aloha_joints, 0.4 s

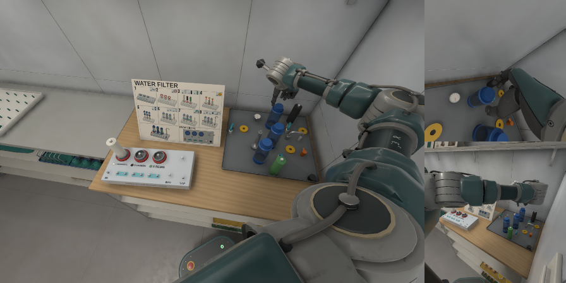R joints 56 75 -68 83 44 -79 95, 503 -575 197, 0 -1 -100, 17 -98 1, 54, tips 15 12 124, 24 81 125, 6 81 125, -10 40 66, -22 39 59. Torso joints 816. Base. Head -27 56. Camera 117 -39 725, 50 -25 -83, -45 -89 0
[0.975, 1.301, -1.182, 1.446, 0.768, -1.379, 1.664, 0.56, 0.015, 0.012, 0.124, 0.024, 0.081, 0.125, 0.006, 0.081, 0.125, -0.010, 0.040, 0.066, -0.022, 0.039, 0.059, 0.816, 0.000, 0.000, 0.000, -0.469, 0.973]

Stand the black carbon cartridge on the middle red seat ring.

[0.984, 1.310, -1.217, 1.125, 0.848, -1.144, 1.435, 0.57, 0.015, 0.013, 0.124, 0.024, 0.081, 0.125, 0.006, 0.081, 0.125, -0.010, 0.040, 0.065, -0.021, 0.039, 0.059, 0.815, 0.000, 0.000, 0.000, -0.468, 0.972]
